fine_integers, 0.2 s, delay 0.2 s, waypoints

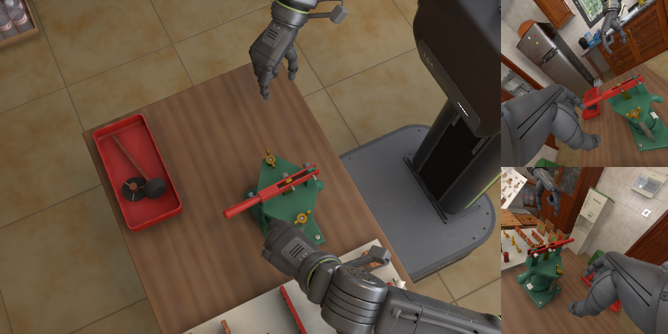R 413 -119 277, 0 27 -96, 95 30 9, 33, tips 13 8 104, 12 70 105, 6 37 62, -8 34 55, -18 33 50. L 533 150 284, 1 -24 -97, -32 92 -23, 33, tips 12 -8 104, 12 -70 105, 5 -37 62, -9 -33 55, -18 -33 50. Base. Camera 664 347 1148, -14 -36 -92, -90 43 -3
41343,-11876,27706,-17343,-24081,-3347,3286,1250,793,10437,1235,7019,10550,550,3660,6211,-796,3422,5500,-1755,3295,5025,53296,14997,28364,5031,-30457,3683,3286,1236,-793,10402,1244,-7026,10512,545,-3653,6230,-850,-3350,5515,-1810,-3259,4976,0,0,0

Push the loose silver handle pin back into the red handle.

41014,-12881,28258,-17084,-24377,-3209,3296,1257,837,10436,1237,6969,10550,549,3661,6221,-797,3432,5427,-1737,3297,5039,52907,16177,28279,5365,-30254,3910,3301,1241,-779,10402,1249,-7021,10506,470,-3647,6269,-848,-3418,5514,-1748,-3252,4943,-13,-13,0
